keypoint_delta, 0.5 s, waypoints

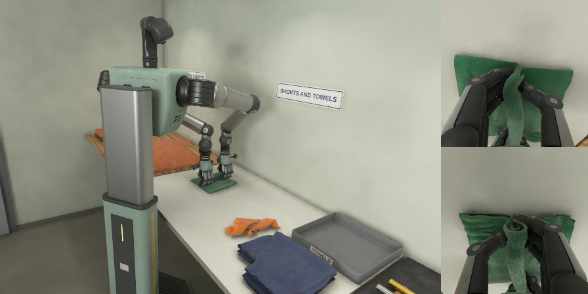R 55 698 1639, 1 100 0, 65 -1 -76, 9, tips 0 -12 143, 23 12 145, 0 15 146, -23 12 145. L -61 699 1530, 0 100 0, -64 0 77, 9, tips 0 12 143, 23 -11 145, 0 -14 146, -23 -11 145. Base. Camera 722, 1 30 95, 100 -5 0

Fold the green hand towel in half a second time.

R500484500506500493494500507t500508497i500497499m500493498r500495499 L499485500506499494495499507t500491497i500503499m500507498r500503499 B500500500
